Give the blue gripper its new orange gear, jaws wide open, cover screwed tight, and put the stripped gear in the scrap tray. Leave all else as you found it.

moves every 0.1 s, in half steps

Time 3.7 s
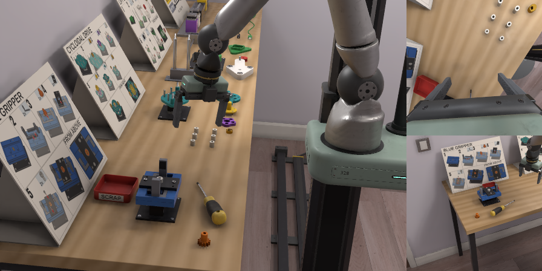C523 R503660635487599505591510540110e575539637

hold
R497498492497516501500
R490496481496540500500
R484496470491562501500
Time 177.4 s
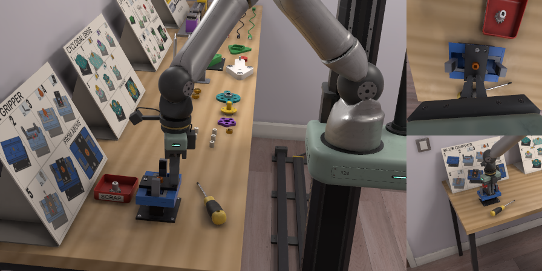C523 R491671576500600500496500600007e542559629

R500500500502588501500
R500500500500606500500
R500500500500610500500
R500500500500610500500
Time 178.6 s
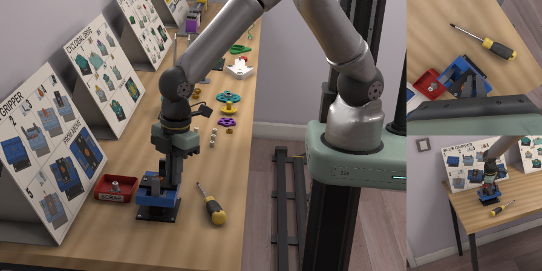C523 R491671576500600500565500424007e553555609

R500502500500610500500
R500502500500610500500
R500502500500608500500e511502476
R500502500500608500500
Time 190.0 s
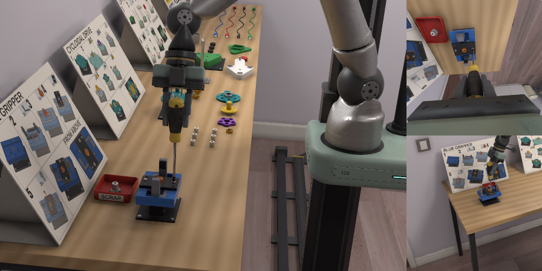C523 R491636575495591459599500487032e569542629

R499508502500540500500
R498508499501540498500
R498508499501542498500
R500508500501542498500
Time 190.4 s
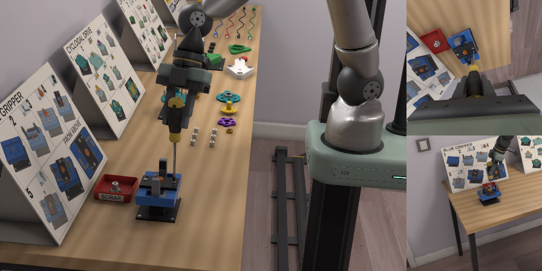C523 R490636575483591462591500459032e574540628

R499508502501542498500
R499508502501542498500
R499508502501542498500
R499508502501544498500
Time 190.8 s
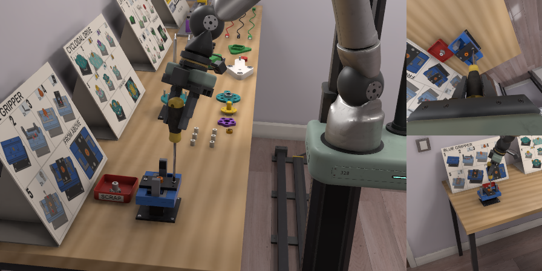C523 R490636575474591468578500437032e578539627

R499508502501544498500
R499508502501542498500
R499508502499540497500
R499508502499528497500
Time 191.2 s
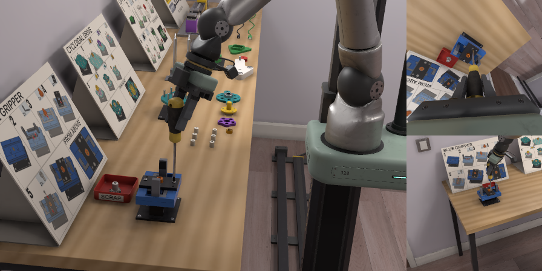C523 R490636575466591477557500418032e581538624

hold
hold
hold
R502508501501522498500
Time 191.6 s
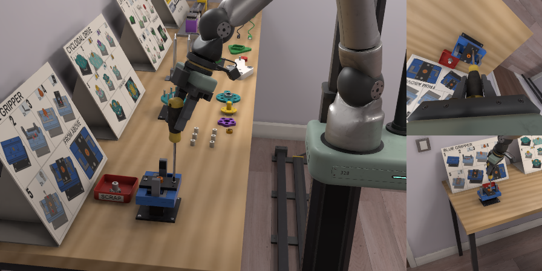C523 R490636576464591479551500414032e581538623

R501508503501538498500
R501508503501542498500
R499508502499542497500
R499508502499544497500
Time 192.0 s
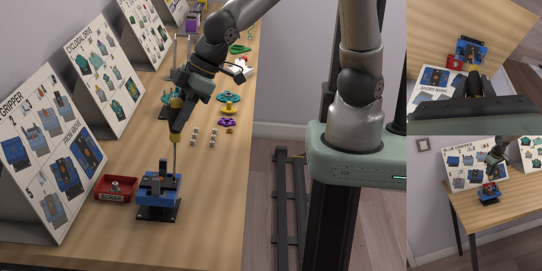C523 R490636576460591489527500404032e583538619

R499508502499542497500
R501508503498528499500
R501508503498514499500
hold
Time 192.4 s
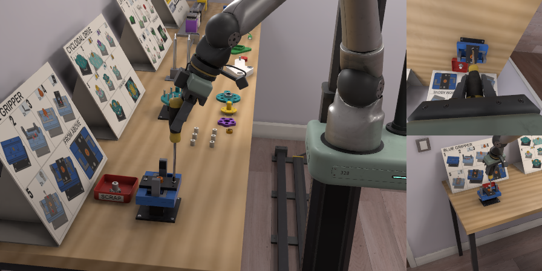C523 R490636576458591496511500401032e584539617

hold
R500506500501494498500
R498504499501482498500
R500502500501484498500
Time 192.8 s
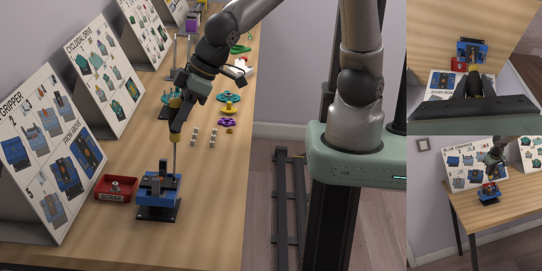C523 R490636576459591493517500401033e583539618

R500496500
R500492500
R500488500500496500500
R501486498500472500500
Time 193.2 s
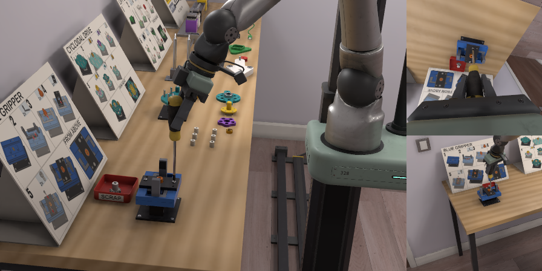C523 R490635576460591492521500402033e584539619

R501486498500446500500
R496486499498434499500
R492488499498432499500
R477494500500430500500
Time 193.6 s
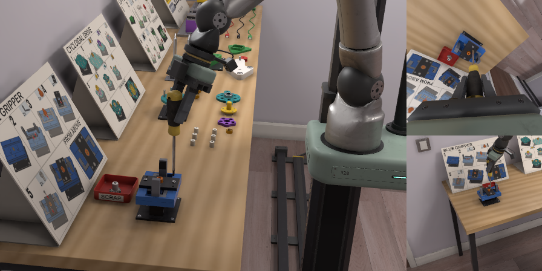C523 R489632575468591475562500421033e581538625

R463498503500430500500e441516514
R452500503500432500500
R449500504499432502500
R456500502499432502500
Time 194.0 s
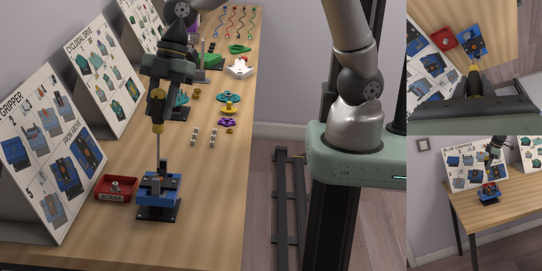C523 R479631576485591462593500463033e567543627

R464500503500432500500
R480506501500432500500
R494512500500432500500
R501512503500432500500
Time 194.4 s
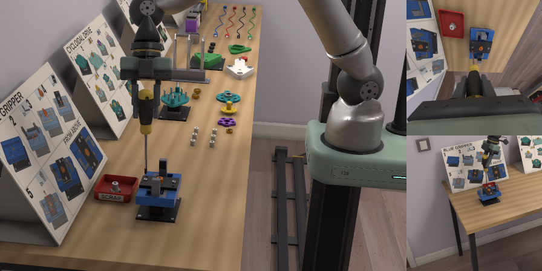C523 R475633576506591460599500514032e552551628

R501510503500438500500
R502508501498462499500
hold
hold
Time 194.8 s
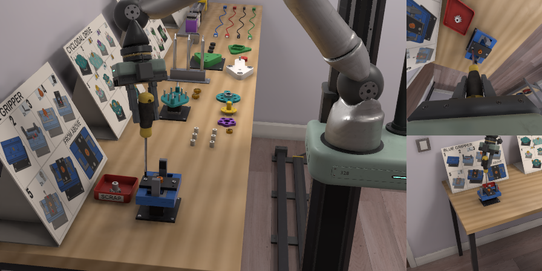C523 R475634577518591463590500543032e546555628

hold
hold
R500506500
R500512500
R500512500
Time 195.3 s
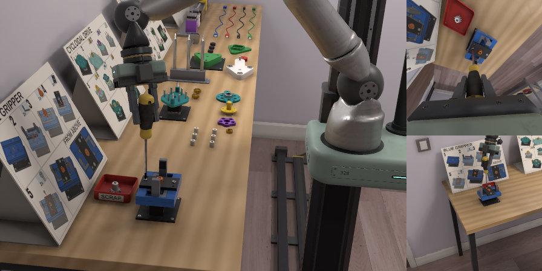C523 R475636577518591463590500543032e546555628

R500510500500502500500
R498510499502516501500
R498510499502532501500
R498510499500538500500
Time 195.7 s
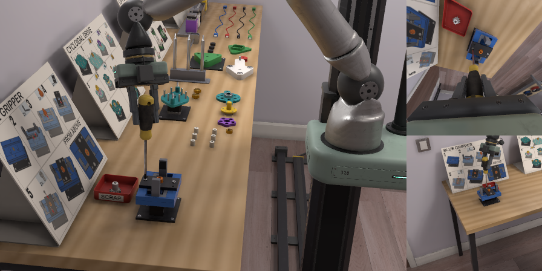C523 R475636576513591461595500531032e548554628

R498510499501540498500
R498510499503540499500
R500510500502538501500
R498510499503538499500
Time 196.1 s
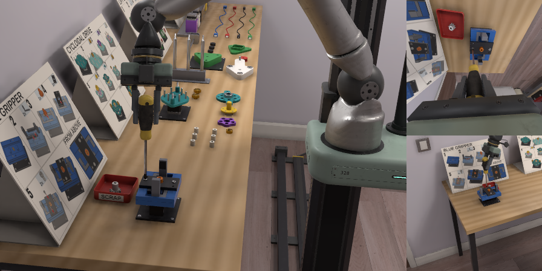C523 R474636576500591458600501502033e554550628

R498508499503540499500
R500508500503540499500
R499508502501540498500
R497508501501542498500
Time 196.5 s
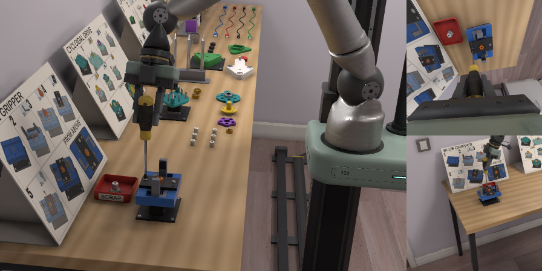C523 R474636576489591460596500473032e559547627

R499508502501542498500
R499508502501542498500
R499508502501542498500
R499508502501542498500
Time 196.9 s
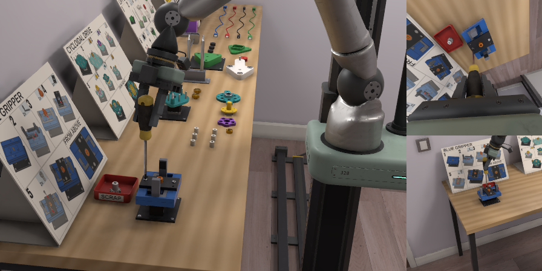C523 R474636577477591465584500446032e564544624

R497508501501542498500
R497508501501542496500
R499508502501544498500
R501508503501544498500
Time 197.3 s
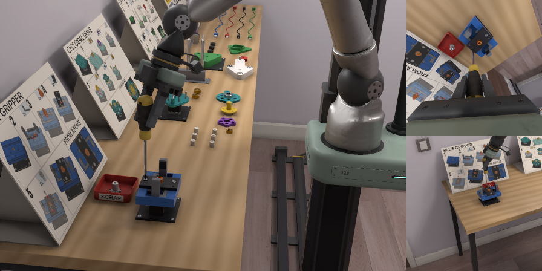C523 R473636577468591473565500424032e569543620

R499508502501540498500
R499508502501528498500
hold
R499508502499506497500
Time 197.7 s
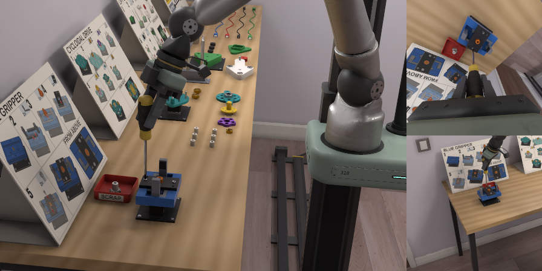C523 R473636577464591479551500414032e571543617

hold
hold
R502508501501520498500
R502508501501536498500
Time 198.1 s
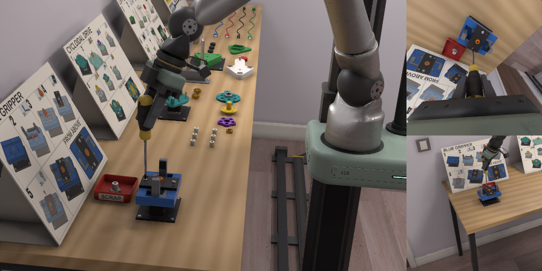C523 R473636577463591480547500412032e571543617

R500508500501540498500
R499508502499542497500
R501508503499544497500
R501508503499544497500
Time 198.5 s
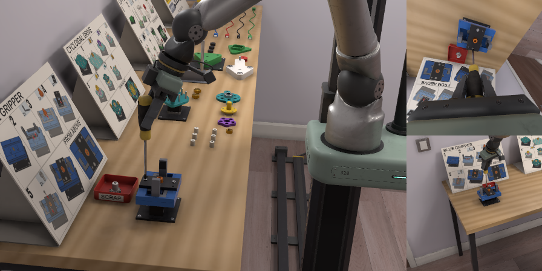C523 R473636577459591491521500402032e574544610

R499508502499542497500
R499508502499542497500
R501508503500544500500
R502508501500542500500
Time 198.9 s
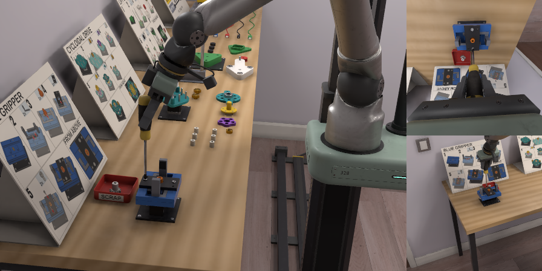C523 R473636578459591503494500400032e576546603

R501508503498528499500
R499508502498516499500
hold
hold
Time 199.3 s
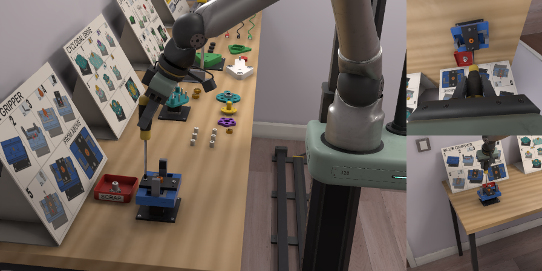C523 R473636578459591507484500401032e576547601

R500508500501494498500
R498506499499482497500
R500502500500484500500
R500498500500494500500
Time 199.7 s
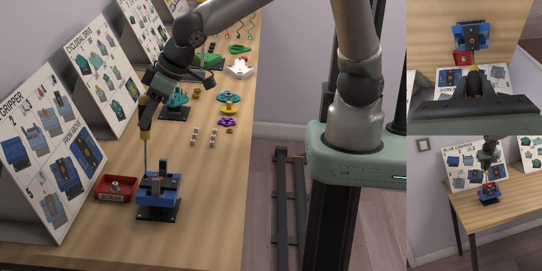C523 R473636578459591503493499400033e576546603

R501492498
R500484500501498498500
R507462498506492500500
R516444493514482503500
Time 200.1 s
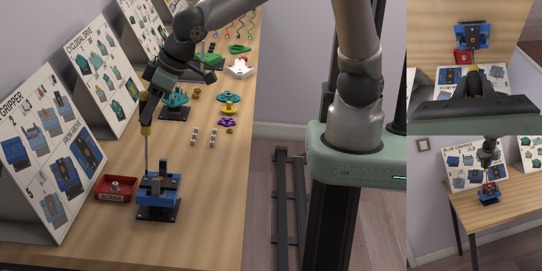C523 R474632578459591503496502400033e577545605

R532452484530462505500
R547478479548442503500
R554502476556436498500
R553518480557436492500
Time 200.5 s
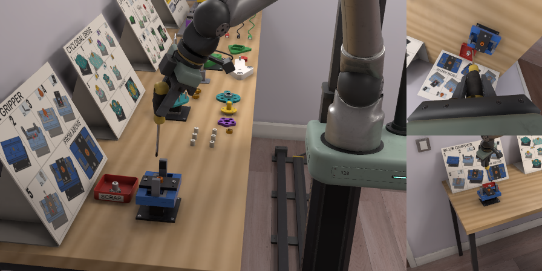C523 R483626574454588515533532411033e584543605

R552536482559438486500
R553546486559442480500
R554556489561448474500
R549564495563452471500
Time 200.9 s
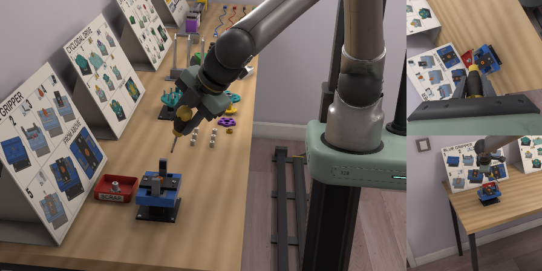C523 R495635571456583534571555456033e586546598

R548572499562458468500
R545576505560464465500
R542580508559470463500
R539584511557476462500
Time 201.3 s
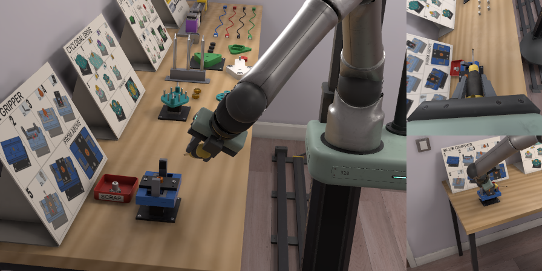C523 R505652571463572559590543504032e582556583

R535590516554482461500
R532592517550486464500
R527594519545492468500
R523592518535494475500
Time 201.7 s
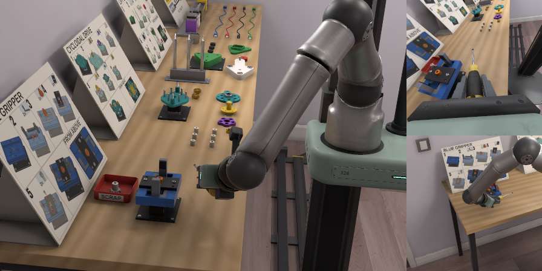C523 R512672575474554580596510525032e575575568

R513576511521496485500
R507556505509498493500
R502538501
R500524500
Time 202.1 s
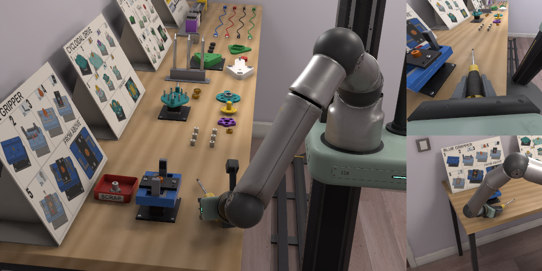C523 R514686576476547585596500527032e572587562

R500510500
R500502500
hold
hold
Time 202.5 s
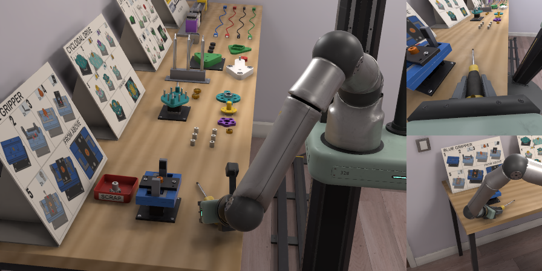C523 R514687576476547585596500527032e571588561

R500500500501500498517
hold
hold
hold
R500486500
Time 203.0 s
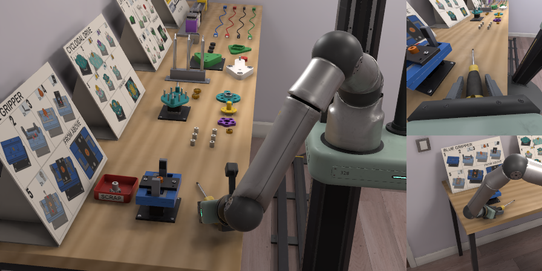C523 R514687576476547585596499527049e571588561

R500460500
R499442497484498502500
R496438494454492504500
R494438493430488503507
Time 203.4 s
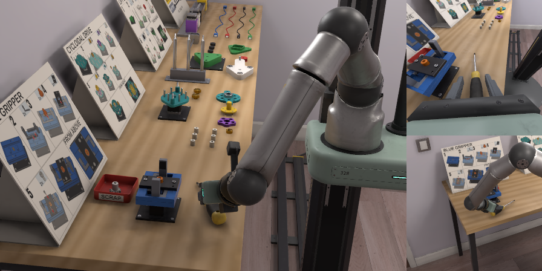C523 R513676576473560576595505530049e574573570

R495438490421486504500
R495438485419484505506
R494436483417484504500
R494434483419484505508
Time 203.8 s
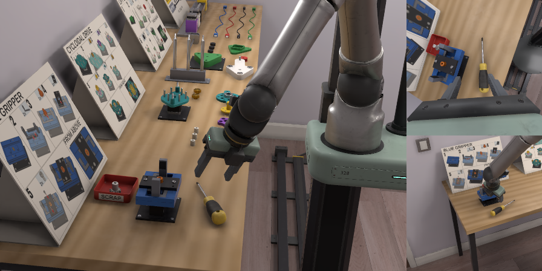C523 R512663573465590524591528530063e582546600

R496436483425484505500
R498444484434488505509
R496456488451492505500
R496470494468494505500
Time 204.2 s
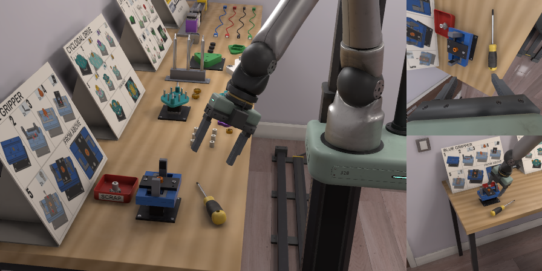C523 R511650570460589476587544521080e587537624

R497488497
R498498499
hold
hold
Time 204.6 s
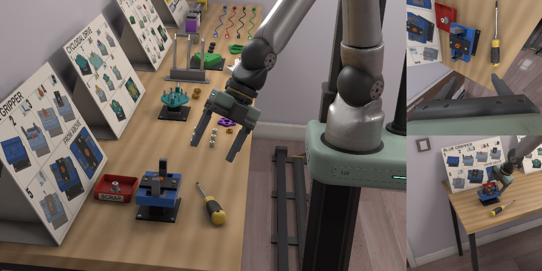C523 R511648569460587470586547519080e587536627

hold
hold
hold
hold
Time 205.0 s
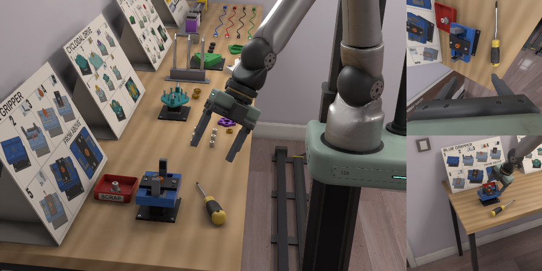C523 R511649569460587470586546519080e587536627

hold
hold
hold
hold
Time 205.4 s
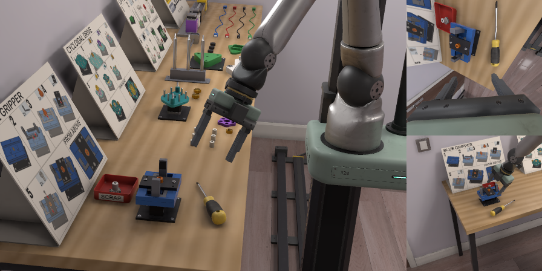C523 R511649569460587470586546519080e587536627

done
